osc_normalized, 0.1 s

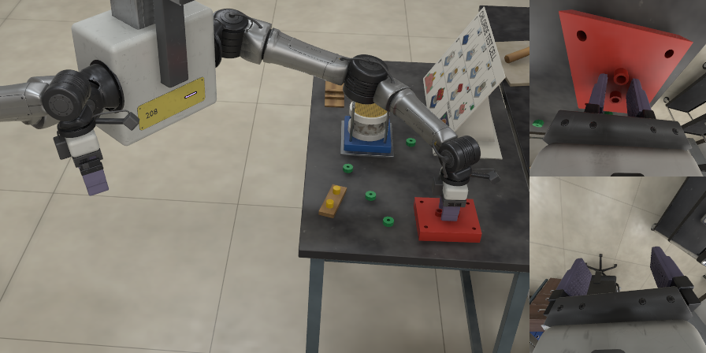R 334 -382 1180, 13 6 -99, 92 -37 10, 94. L 683 377 854, 0 0 -100, 69 -73 0, 33. Base. Camera 1418 -962 2088, -57 55 -61, 69 72 0

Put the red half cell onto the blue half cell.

[0.000, 0.000, 0.000, 0.000, 0.000, 0.000, -1.00, 0.000, 0.003, 0.000, -0.001, 0.001, 0.006, 0.81, 0.000, 0.000, 0.000]
